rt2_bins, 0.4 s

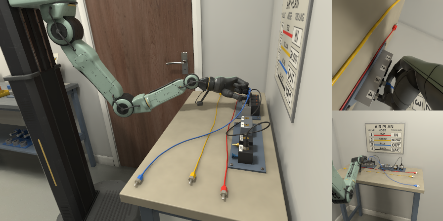R 846 -47 70, 70 -67 -24, 69 72 2, 0, tips 21 42 129, 25 68 131, 8 54 76, -13 51 67. Camera 574 -934 411, -10 91 -39, 99 7 -9

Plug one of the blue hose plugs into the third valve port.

0 128 128 119 129 128 126 255 128 128 128 128 128 128 128 128 128 128 128 128
